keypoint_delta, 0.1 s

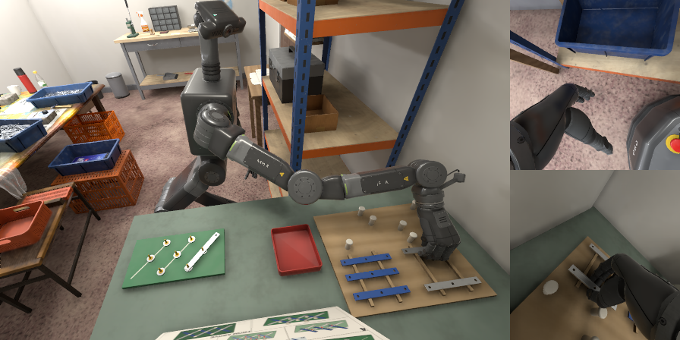R 450 609 347, 0 100 0, 23 0 -97, 12, tips 15 33 124, 21 61 126, 4 59 126, -13 56 122, -28 56 110. L -102 1125 1248, -25 84 -48, -56 -54 -64, 96, tips 15 12 123, 21 -106 124, 4 -106 125, -13 -107 122, -28 -104 102. Base. Camera 1472, -4 65 76, 100 6 0

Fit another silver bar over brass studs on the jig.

R500495499502501489497501513t500508498i500497499m501498499r501499500l500500500 L500500500500500500500500500 B500500500
